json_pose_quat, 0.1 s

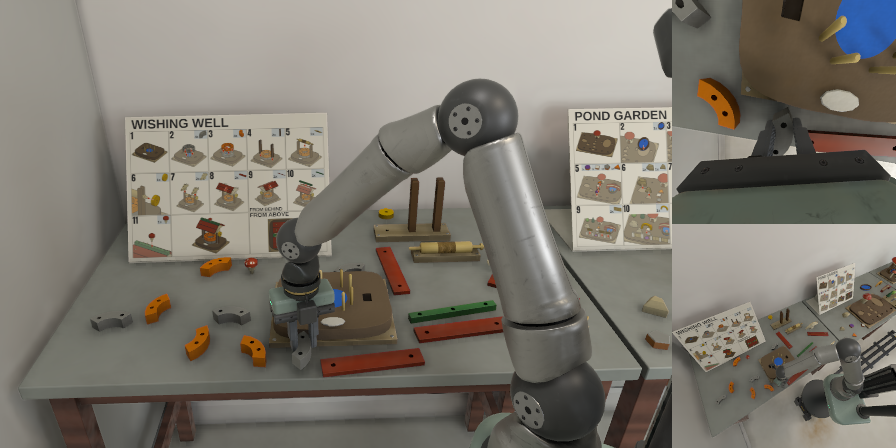R 476 -70 935, 1 0 -100, -71 -71 0, 25. Camera 71 585 1611, 40 -78 -48, -89 -45 -1
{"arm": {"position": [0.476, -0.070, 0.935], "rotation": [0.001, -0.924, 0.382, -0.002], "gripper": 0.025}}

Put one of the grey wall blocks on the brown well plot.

{"arm": {"position": [0.476, -0.070, 0.940], "gripper": 0.013}}
